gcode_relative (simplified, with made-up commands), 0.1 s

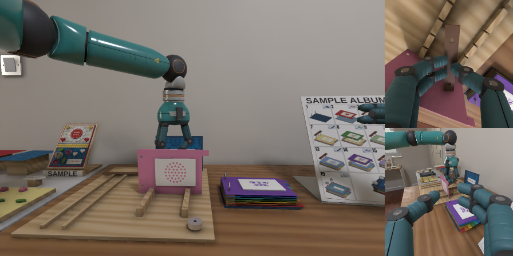R 637 -15 213, -21 98 0, 98 21 0, 26, tips 0 -22 146, 12 21 147, -12 21 147. L 561 392 97, 1 0 -100, 90 -44 1, 3, tips 0 11 144, 12 -10 145, -12 -9 146. Base. Head 36 4. Camera 173 54 214, 81 58 -8, 58 -81 0

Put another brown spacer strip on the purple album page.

T1 G91 G1 X0.0 Y0.0 Z0.0 A0.0 B0.0 C0.0 S26.7
T2 G91 G1 X5.1 Y-14.7 Z-1.2 A0.1 B0.0 C-4.3 S0.2
